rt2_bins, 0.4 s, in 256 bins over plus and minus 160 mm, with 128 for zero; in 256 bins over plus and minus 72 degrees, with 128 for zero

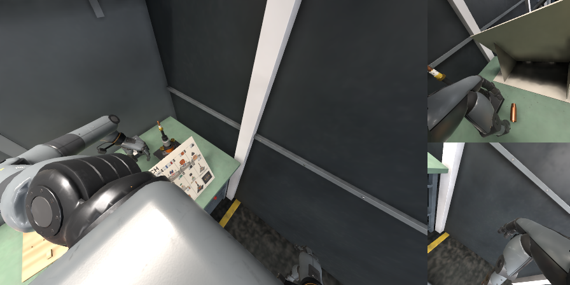R 287 -199 883, 0 1 -100, 100 0 0, 96, tips 17 -13 122, 29 106 123, 6 107 125, -18 107 121. L 172 601 944, -13 -11 -99, -81 58 4, 28, tips 17 -16 124, 26 -76 125, 6 -44 75, -13 -40 67. Base. Head 40 52. Camera 108 49 1592, 48 40 -78, 64 -77 0

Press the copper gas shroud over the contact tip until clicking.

0 128 128 128 128 128 128 0 128 128 128 128 128 128 128 128 128 128 128 128 135 122 112 122 135 155 195 128 125 128 128 128 128 128 128 128 128 128 128 128 128 128 128 128
